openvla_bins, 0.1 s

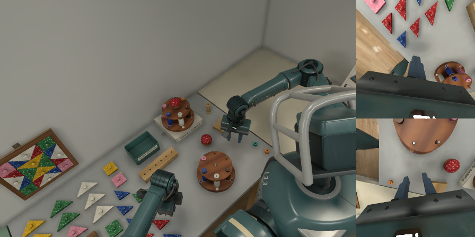R 240 86 1135, 11 63 77, -93 -20 30, 34. L -21 320 952, 11 64 76, 20 -77 61, 0. Base. Camera 1089, -12 -63 -77

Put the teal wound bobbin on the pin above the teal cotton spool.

145 123 134 128 128 128 79 128 128 128 128 128 128 1 128 128 128
